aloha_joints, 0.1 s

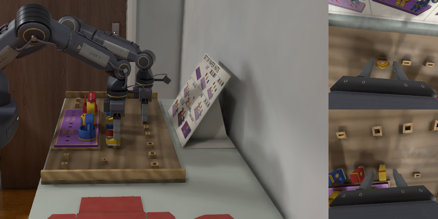R joints 9 48 21 83 -42 61 30, 547 -181 70, 0 0 -100, 0 -100 0, 55. L joints -14 72 -7 41 -14 71 17, 659 79 44, 0 0 -100, 0 -100 0, 55. Torso joints 513. Base. Camera 515 -1694 631, 12 95 -30, 99 -11 4
[-0.246, 1.258, -0.121, 0.721, -0.240, 1.244, 0.292, 0.50, 0.159, 0.832, 0.374, 1.447, -0.725, 1.070, 0.520, 0.50, 0.513, 0.000, 0.000, 0.000]

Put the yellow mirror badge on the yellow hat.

[-0.245, 1.259, -0.122, 0.719, -0.240, 1.246, 0.291, 0.35, 0.159, 0.832, 0.373, 1.447, -0.725, 1.069, 0.521, 0.50, 0.513, 0.000, 0.000, 0.000]
